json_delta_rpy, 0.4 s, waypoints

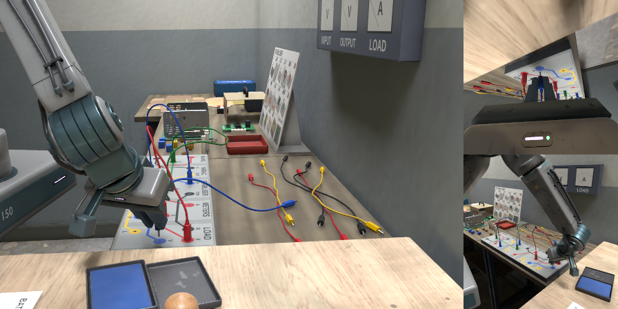R 480 -150 66, 14 62 -77, -97 22 0, 11. Base. Camera 695 -800 354, -13 96 -26, 99 14 -1

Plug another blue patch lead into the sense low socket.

{"arm": {"position": {"x": 0.9, "y": 0.4, "z": -8.5}, "grip": 0.06}}
